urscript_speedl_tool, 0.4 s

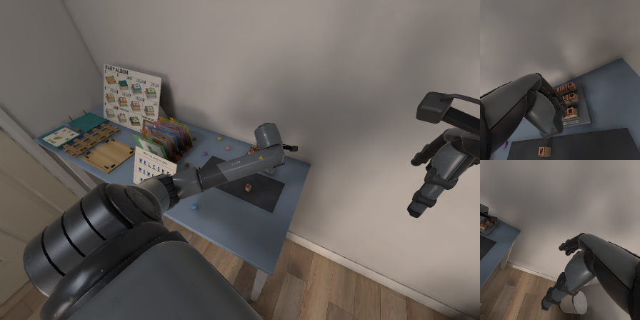R 294 239 181, 0 100 0, 65 0 76, 96, tips 17 -13 122, 29 106 123, 6 107 125, -18 107 121. L 117 551 547, -1 100 -1, -15 -1 -99, 0, tips 25 -43 81, 24 -49 124, 6 -44 75, -13 -40 67. Camera 621, 0 72 70, 100 0 0

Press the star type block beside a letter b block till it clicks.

speedl(in_tool([0.000, 0.000, 0.000, 0.00, 0.00, 0.00]), a=5) # right
rq_move(0) # right
set_thumb([0.000, 0.000, 0.000]) # right
set_index([0.000, 0.000, 0.000]) # right
set_middle([0.000, 0.000, 0.000]) # right
set_ring([0.000, 0.000, 0.000]) # right
speedl(in_tool([-0.002, 0.001, 0.012, 0.00, 0.00, 0.00]), a=5) # left
rq_move(255) # left
set_thumb([-0.005, -0.005, 0.001]) # left
set_index([0.000, 0.000, 0.000]) # left
set_middle([0.000, 0.000, 0.000]) # left
set_ring([0.000, 0.000, 0.000]) # left
